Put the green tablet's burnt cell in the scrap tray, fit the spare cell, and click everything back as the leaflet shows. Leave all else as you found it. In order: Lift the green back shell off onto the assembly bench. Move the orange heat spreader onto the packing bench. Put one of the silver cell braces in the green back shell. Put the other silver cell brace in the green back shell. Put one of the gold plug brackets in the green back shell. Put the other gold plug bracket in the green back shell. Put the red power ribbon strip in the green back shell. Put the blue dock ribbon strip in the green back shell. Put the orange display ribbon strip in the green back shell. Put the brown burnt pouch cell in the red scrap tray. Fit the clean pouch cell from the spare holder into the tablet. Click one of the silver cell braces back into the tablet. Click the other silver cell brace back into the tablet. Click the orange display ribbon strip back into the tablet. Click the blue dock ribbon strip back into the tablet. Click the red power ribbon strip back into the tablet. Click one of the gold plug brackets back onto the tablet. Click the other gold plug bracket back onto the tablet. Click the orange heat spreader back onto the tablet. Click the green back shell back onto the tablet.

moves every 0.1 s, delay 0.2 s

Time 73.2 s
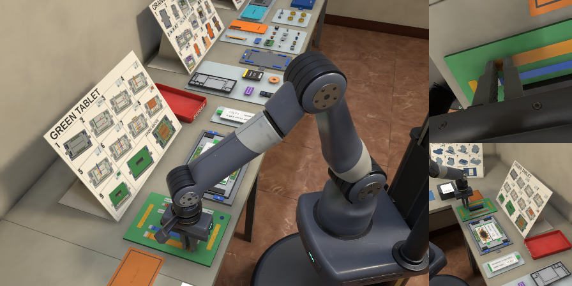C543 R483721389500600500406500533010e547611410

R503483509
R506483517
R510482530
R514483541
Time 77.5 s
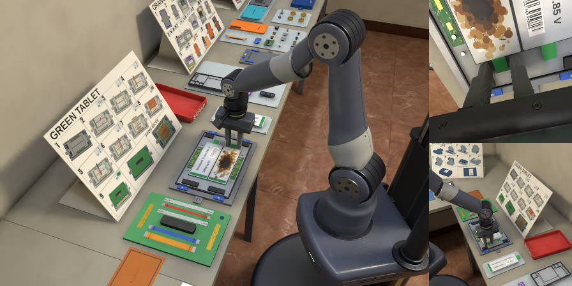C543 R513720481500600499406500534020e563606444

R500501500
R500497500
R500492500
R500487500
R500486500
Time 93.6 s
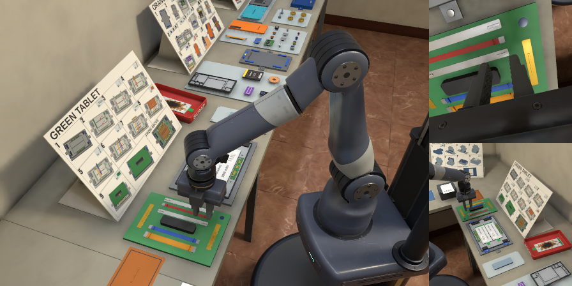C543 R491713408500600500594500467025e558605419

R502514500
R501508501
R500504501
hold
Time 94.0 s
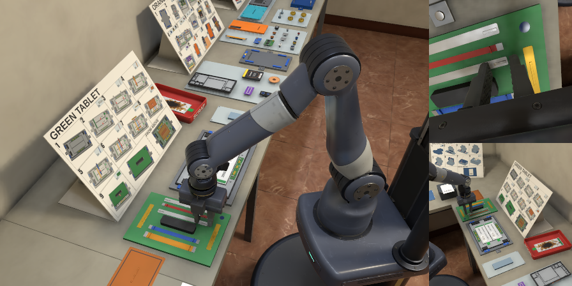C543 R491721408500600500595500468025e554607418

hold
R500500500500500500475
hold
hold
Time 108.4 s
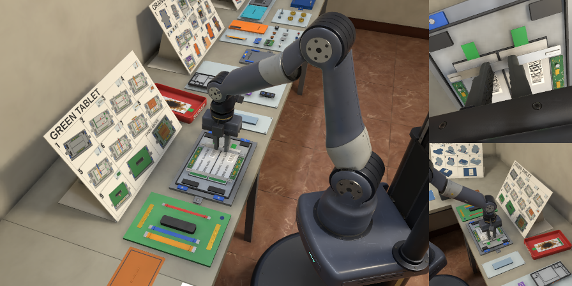C543 R503719477500600500594500467022e559607443

R501494500
R500487498500500500490
R498483491
R496483482
R493486468
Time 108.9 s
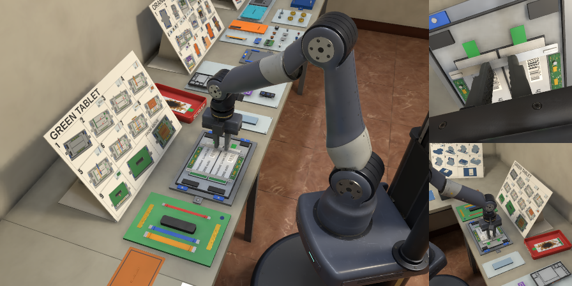C543 R503717477500600500594500467019e560607442

R490489456
R488493449
R487498448
R487500448
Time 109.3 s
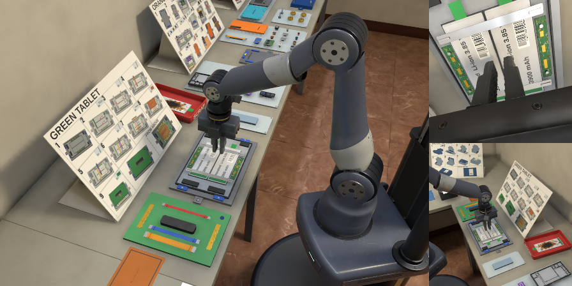C543 R499710461500600500594500467012e564604433

R488500448
R488500448
R487500449
R487500448
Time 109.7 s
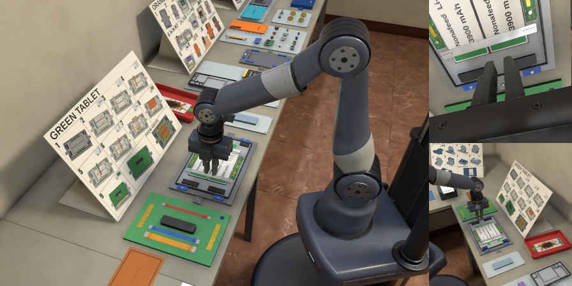C543 R494710438500600500594500467012e563604427

R487500447
R487500449
R487501449
R488502450
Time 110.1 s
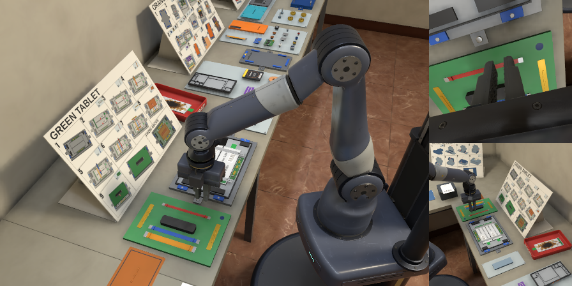C543 R489710415500600500594500467012e558605420

R489503453
R491505465
R494507475
R497505487
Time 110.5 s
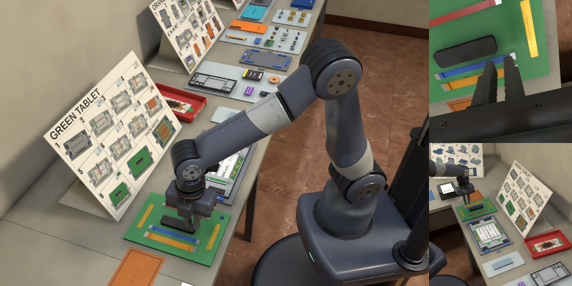C543 R484711394500600500594500467012e552608413

hold
hold
hold
hold
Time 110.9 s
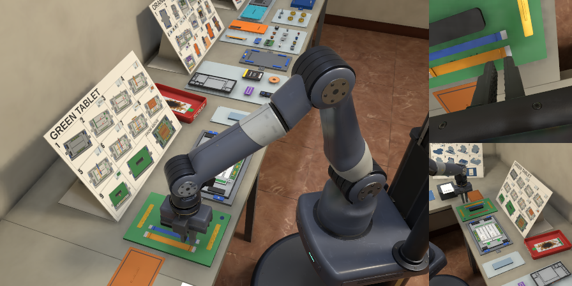C543 R483713389500600500594500467012e550609411

hold
hold
R501499501
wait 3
R500510501500501500500
R500519501
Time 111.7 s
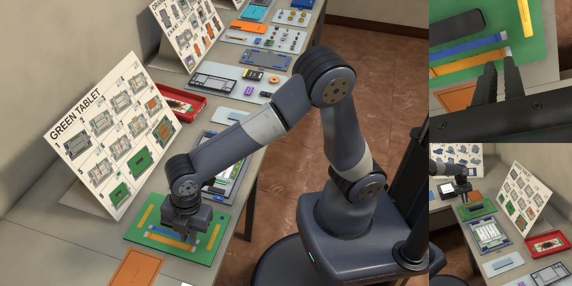C543 R483713389500600500594500467012e551609411

R500519500
R501513500
R501508500
R500504501
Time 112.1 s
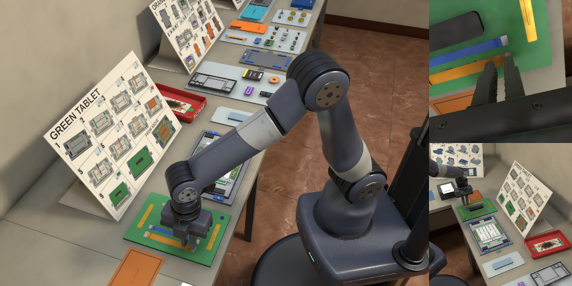C543 R483720389500600500594500466012e547611410

hold
hold
R501499500500500500488
hold
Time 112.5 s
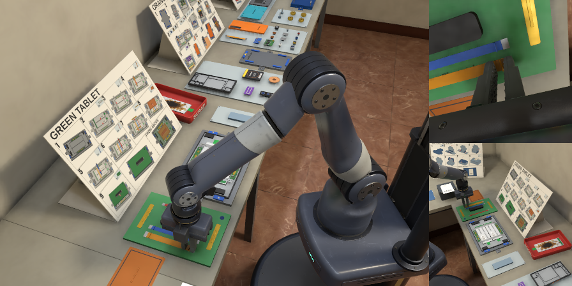C543 R483722389500600500594500466012e546612410

hold
hold
hold
R500495501
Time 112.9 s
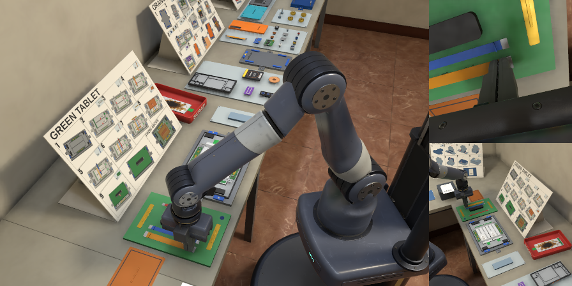C543 R483721389500600500594500466000e546612410

R500490501
R501487500
R501487500
R500491500
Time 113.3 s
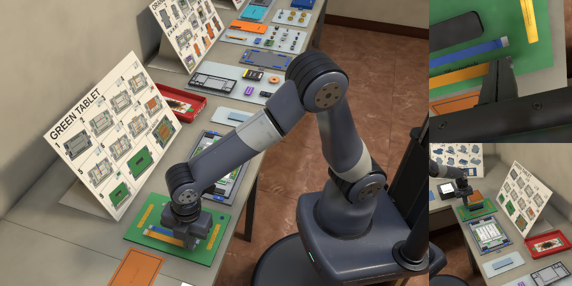C543 R483718389500600500594500466000e548611411

hold
hold
R501500501
R501499502
R504493508
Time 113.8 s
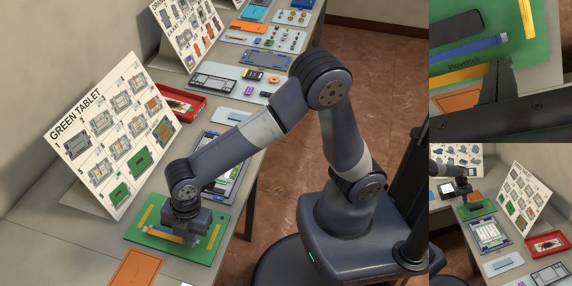C543 R483716389500600500594500466000e549610411

R507487516
R513486528
R517489539
R519493543
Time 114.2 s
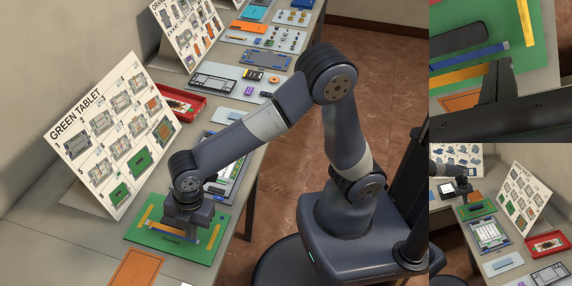C543 R486712396500600500594500466000e554607415

R519497545
R519499544
R520500545
R520500545
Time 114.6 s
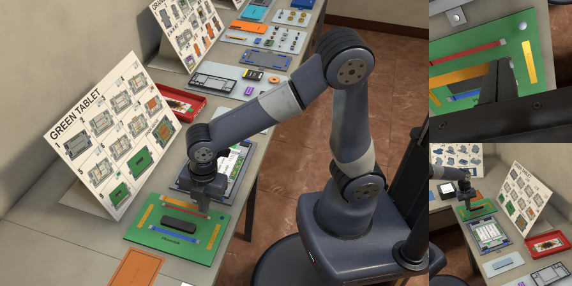C543 R494710415500600499594500466000e563604422

R519500544
R519499544
R520500545
R518502542
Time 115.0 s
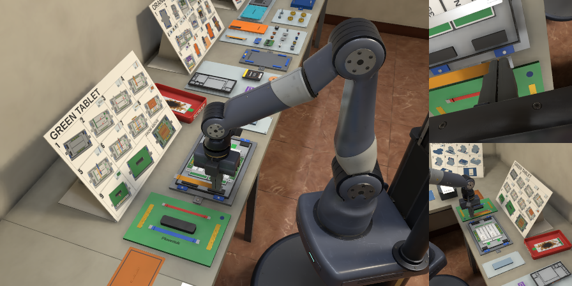C543 R501710432500600499594500466000e568602425

R517506539
R513508531501499500500
R509508521
R504505511
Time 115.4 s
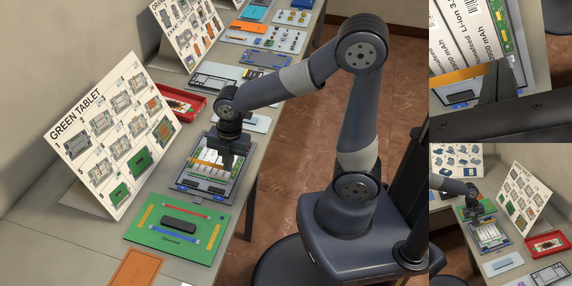C543 R509712451500600499594500466000e572602430

hold
hold
hold
R501500500
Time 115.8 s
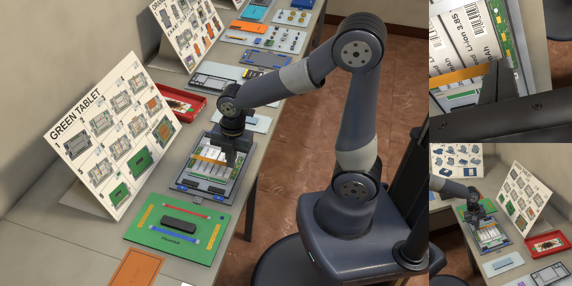C543 R510714454500600500594500467000e571602431

R501501500
R500507500
R500513500
R500514500
R501510499
